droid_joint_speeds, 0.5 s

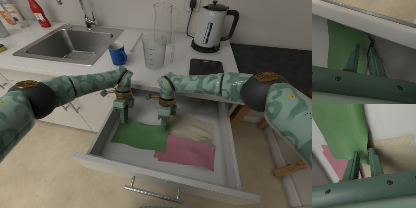R joints 87 8 -110 63 -97 89 -53, 472 -35 798, -34 7 -94, 92 -19 -35, 20. L joints 83 16 -100 57 -119 108 85, 511 153 798, -36 8 -93, 91 -19 -37, 20. Torso joints 303. Base. Head 0 50. Camera 157 0 1334, 64 0 -77, 0 -100 0

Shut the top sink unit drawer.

[0.07, 0.02, 0.00, 0.06, -0.02, 0.02, 0.04, 0.82, 0.06, 0.04, 0.02, 0.09, 0.00, 0.01, 0.04, 0.82, 0.000, 0.000, 0.000, 0.000, 0.00, 0.00]
